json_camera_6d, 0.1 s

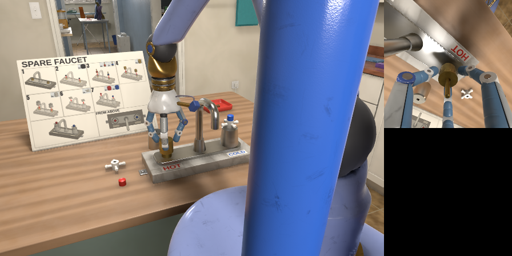R -72 33 804, 1 91 42, -85 22 -47, 45, tips 0 -30 147, 27 15 147, -26 15 147. Base. Camera 1290, -1 -91 -41
{"arm": {"position": [-0.072, 0.033, 0.804], "rotation": [0.523, 0.352, -0.776, -0.852, 0.223, -0.473], "gripper": 0.045, "thumb": [0.000, -0.030, 0.147], "index": [0.027, 0.015, 0.147], "middle": [-0.026, 0.015, 0.147]}, "base": [0.000, 0.000, 0.000]}

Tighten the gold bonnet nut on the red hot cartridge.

{"arm": {"position": [-0.072, 0.033, 0.804], "rotation": [0.671, 0.306, -0.676, -0.741, 0.281, -0.609], "gripper": 0.045, "thumb": [0.000, -0.030, 0.147], "index": [0.028, 0.015, 0.146], "middle": [-0.026, 0.015, 0.147]}, "base": [0.000, 0.000, 0.000]}
